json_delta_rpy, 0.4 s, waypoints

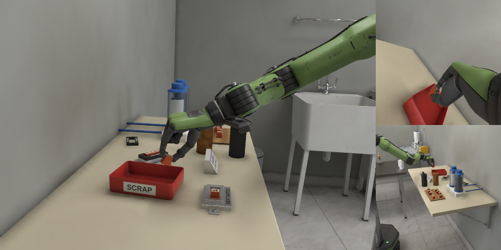R 483 -609 109, 13 -43 -89, 69 -61 39, 7, tips 17 31 124, 17 60 126, 7 45 63, -10 43 55. Base. Camera 1113 -181 376, -83 -50 -24, -52 85 4

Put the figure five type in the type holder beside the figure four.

{"arm": {"position": {"x": -40.3, "y": 92.4, "z": -18.9}, "rotation": {"roll": 10.4, "pitch": 12.5, "yaw": -18.0}, "grip": 0.00, "thumb": {"thumb_x": 1.3, "thumb_y": 16.2, "thumb_z": -5.1}, "index": {"index_x": 1.7, "index_y": -15.2, "index_z": -5.2}, "middle": {"middle_x": 0.0, "middle_y": 0.1, "middle_z": 0.0}, "ring": {"ring_x": 0.0, "ring_y": -0.8, "ring_z": 0.5}}}
